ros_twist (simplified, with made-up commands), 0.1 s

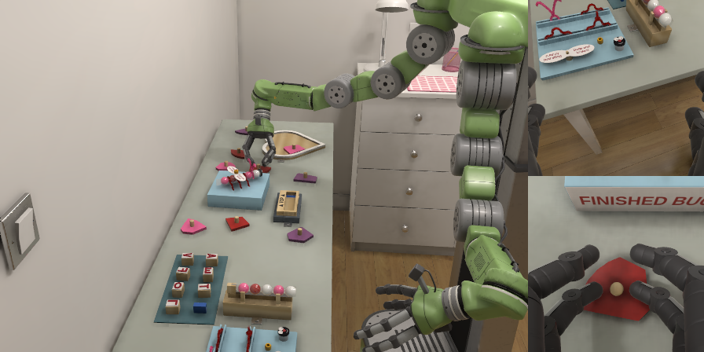R 574 -365 42, 12 63 -77, 98 -17 1, 25, tips 18 -21 146, 18 20 146, -18 20 146, -18 -21 146. L 388 564 139, 76 -40 -52, -48 -88 -3, 126, tips 18 74 147, 18 -74 147, -18 -74 147, -18 74 147. Base. Camera 648 1430 899, -5 -89 -45, -100 6 -1

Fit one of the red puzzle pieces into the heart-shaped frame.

right_twist: {linear: {x: -0.001, y: 0.003, z: -0.009}, angular: {x: 0.00, y: 0.00, z: 0.00}}
right_gripper: {position: 0.027}
right_thumb: {thumb_x: 0.000, thumb_y: 0.000, thumb_z: 0.000}
right_index: {index_x: 0.000, index_y: 0.000, index_z: 0.000}
right_middle: {middle_x: 0.000, middle_y: 0.000, middle_z: 0.000}
right_ring: {ring_x: 0.000, ring_y: 0.000, ring_z: 0.000}
left_twist: {linear: {x: 0.000, y: 0.000, z: 0.000}, angular: {x: 0.00, y: 0.00, z: 0.00}}
left_gripper: {position: 0.126}
left_thumb: {thumb_x: 0.000, thumb_y: 0.000, thumb_z: 0.000}
left_index: {index_x: 0.000, index_y: 0.000, index_z: 0.000}
left_middle: {middle_x: 0.000, middle_y: 0.000, middle_z: 0.000}
left_ring: {ring_x: 0.000, ring_y: 0.000, ring_z: 0.000}
cmd_vel: {linear: {x: 0.000, y: 0.000}, angular: {z: 0.00}}
